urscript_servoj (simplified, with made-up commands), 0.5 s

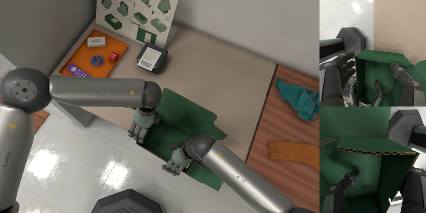R joints 100 24 -119 100 -53 15 -15, 488 -60 28, -13 22 -97, -99 -3 12, 75, tips 0 -42 146, 23 51 146, 0 51 147, -23 51 147. L joints 111 15 -123 87 -68 32 -26, 531 100 113, -20 1 -98, 98 -9 -20, 86, tips 0 53 145, 23 -51 147, 0 -51 147, -23 -51 147. Torso joints 680. Base. Camera 346 -40 942, 33 14 -93, 44 -90 2
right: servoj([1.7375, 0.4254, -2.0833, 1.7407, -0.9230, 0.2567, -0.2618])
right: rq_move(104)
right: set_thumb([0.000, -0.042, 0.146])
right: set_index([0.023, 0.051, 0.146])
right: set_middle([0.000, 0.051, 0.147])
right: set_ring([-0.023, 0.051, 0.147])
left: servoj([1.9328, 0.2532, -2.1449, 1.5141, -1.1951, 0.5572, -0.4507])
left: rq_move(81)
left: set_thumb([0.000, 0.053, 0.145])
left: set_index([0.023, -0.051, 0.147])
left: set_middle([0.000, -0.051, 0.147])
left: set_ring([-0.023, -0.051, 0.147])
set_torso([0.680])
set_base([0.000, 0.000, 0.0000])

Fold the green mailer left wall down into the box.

right: servoj([1.7522, 0.4266, -2.0712, 1.7384, -0.9448, 0.2966, -0.2553])
right: rq_move(82)
right: set_thumb([0.000, -0.052, 0.145])
right: set_index([0.023, 0.050, 0.147])
right: set_ring([-0.023, 0.050, 0.147])
left: servoj([1.9333, 0.2526, -2.1460, 1.5141, -1.1960, 0.5577, -0.4525])
left: set_thumb([0.000, 0.052, 0.145])
left: set_index([0.023, -0.050, 0.147])
left: set_ring([-0.023, -0.050, 0.147])
set_base([0.000, 0.000, 0.0004])
